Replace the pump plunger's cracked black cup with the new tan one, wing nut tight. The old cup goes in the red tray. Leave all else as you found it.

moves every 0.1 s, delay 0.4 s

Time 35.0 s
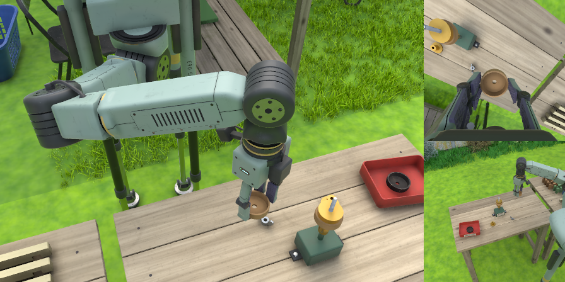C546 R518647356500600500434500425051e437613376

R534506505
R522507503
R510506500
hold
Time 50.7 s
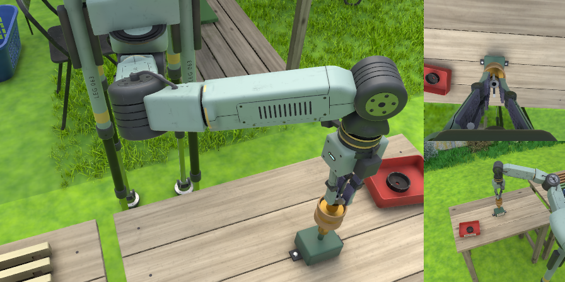C546 R556649362501600500406500465016e469609377

R500502500500553500500e500499501
R500502500500553500500e501502499
R500502500500552500500
R500502500501551500500
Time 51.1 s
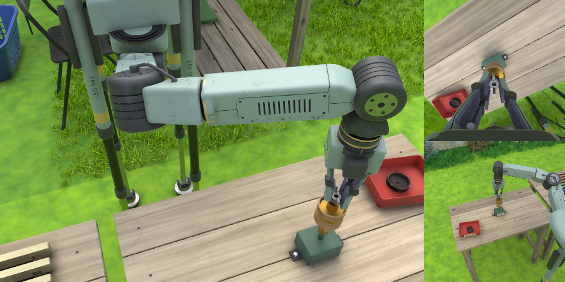C546 R556649362501600500401501516016e469607378

R500502500500546500500e501503498
R500502500500536500500
R500502500500520500500
R500502500500509500500
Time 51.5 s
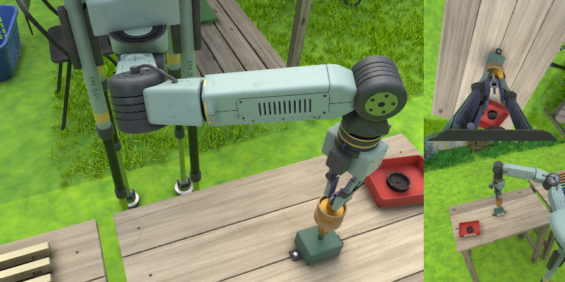C546 R556649362500600500444500583016e469607378

hold
hold
R500500500
hold
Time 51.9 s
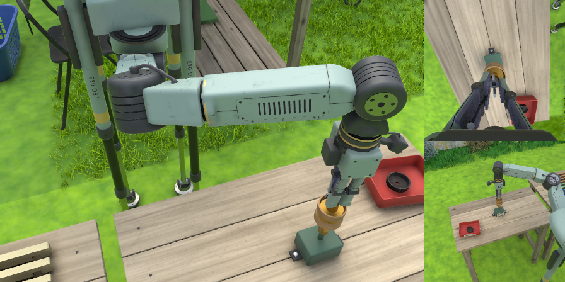C546 R556649362501600500491500600016e469607378

hold
hold
R500500500500500500510
hold
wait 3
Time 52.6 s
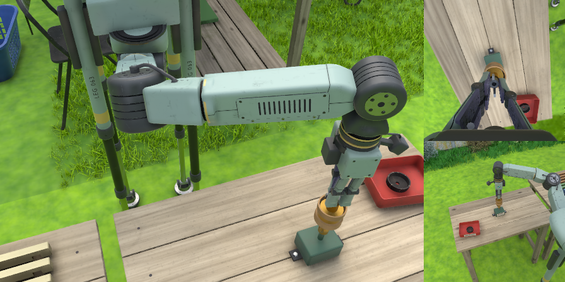C546 R556649362500600500493500600016e469607378

R500495500
R500490500
R500483499500500497500
R500480499501500494474
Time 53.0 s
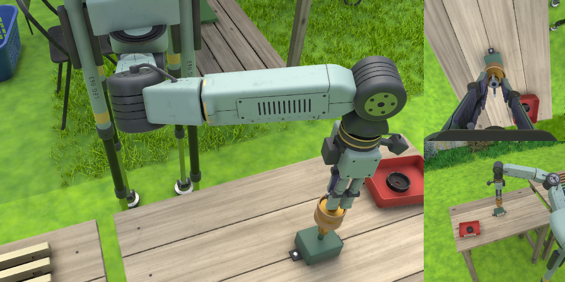C546 R556649362501600500493500600026e469607378

R501484496501501485500e476512491
R502491494502501476500e459527484
R501496491502502467500e441539482
R500496492502502463500
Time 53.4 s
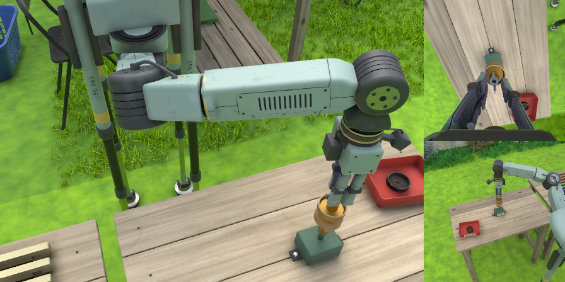C546 R556645362502600500493500600026e469605378

R500499493502502463500e434548493
R499503493501502466500e442549498
R498510496501501478500
R495515500
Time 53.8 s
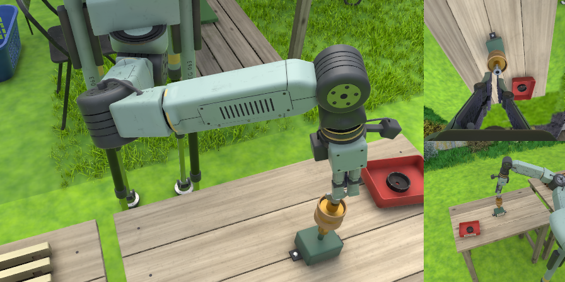C546 R557641360532595502495500600005e454614374

R489513507500500498500
R481507515
R486502523
R499500529
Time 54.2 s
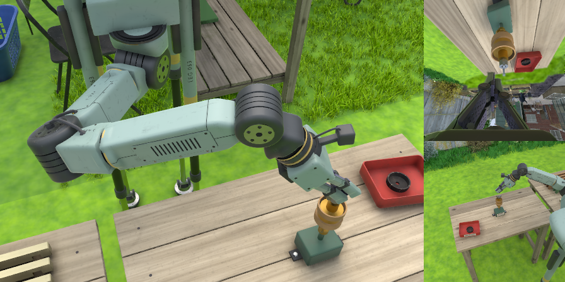C546 R556642357569572502498500600000e432632372

R513503526
R526503517
R531502499
R527503485
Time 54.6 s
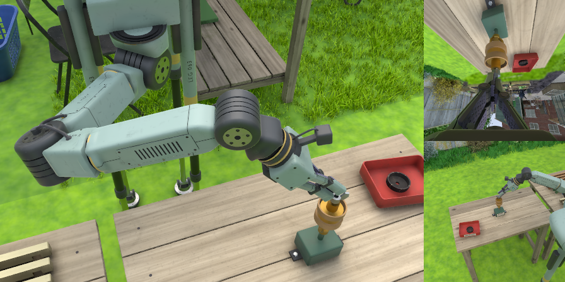C546 R552644361572570501498501600000e425635374

R513501472
R498500470
R483500475
R472501486
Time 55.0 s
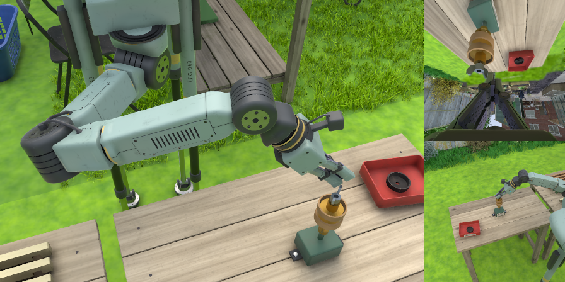C546 R558645369571571501498501600000e431632372

R470502503
R475501518
R490500528
R503501531
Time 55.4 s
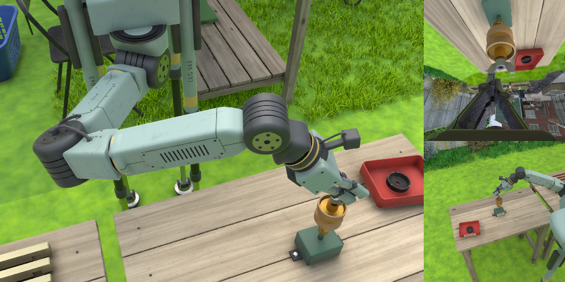C546 R560645358571571502497500600000e434633371

R516503524
R528503513
R530502495
R525503482
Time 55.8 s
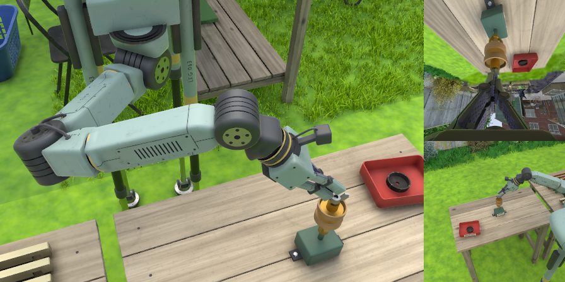C546 R552645363572570501498501600000e424635374

R510501471
R494500470
R479500477
R471502491
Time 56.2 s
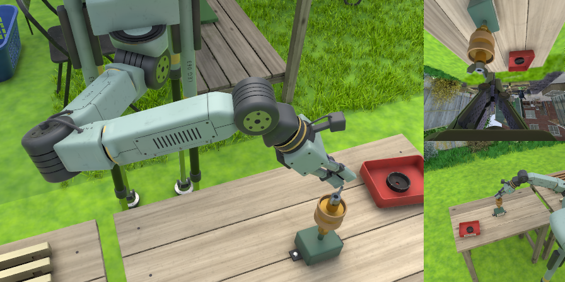C546 R560645368571571501498501600000e431631372

R470502507500500500500
R479500522
R494500530
R507502530
